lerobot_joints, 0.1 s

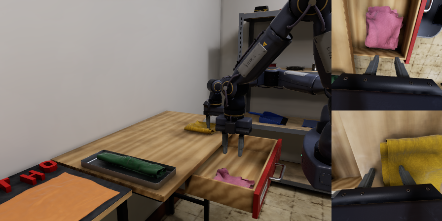R joints 23 76 64 70 -82 85 -46, 589 -140 816, -2 0 -100, 100 -3 -2, 62. L joints 6 21 2 120 -32 42 -68, 378 248 876, 0 0 -100, -100 -2 0, 40. Torso joints 489. Base. Camera 147 1035 1219, 52 -82 -24, -85 -53 -3
{"right_j1.pos": 23.2, "right_j2.pos": 76.3, "right_j3.pos": 63.7, "right_j4.pos": 69.7, "right_j5.pos": -81.8, "right_j6.pos": 85.1, "right_j7.pos": -45.7, "right_grip.pos": 56, "left_j1.pos": 5.9, "left_j2.pos": 21.0, "left_j3.pos": 1.9, "left_j4.pos": 120.0, "left_j5.pos": -31.7, "left_j6.pos": 42.0, "left_j7.pos": -68.3, "left_grip.pos": 36, "t1.pos": 488.7, "forward.pos": 0.0, "left.pos": 0.0, "turn_left.pos": 0.0}

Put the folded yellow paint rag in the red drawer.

{"right_j1.pos": 22.9, "right_j2.pos": 76.4, "right_j3.pos": 63.5, "right_j4.pos": 70.3, "right_j5.pos": -81.6, "right_j6.pos": 85.0, "right_j7.pos": -44.7, "right_grip.pos": 56, "left_j1.pos": 5.9, "left_j2.pos": 21.0, "left_j3.pos": 1.9, "left_j4.pos": 120.0, "left_j5.pos": -31.7, "left_j6.pos": 42.1, "left_j7.pos": -68.4, "left_grip.pos": 36, "t1.pos": 488.5, "forward.pos": 0.0, "left.pos": 0.0, "turn_left.pos": 0.0}
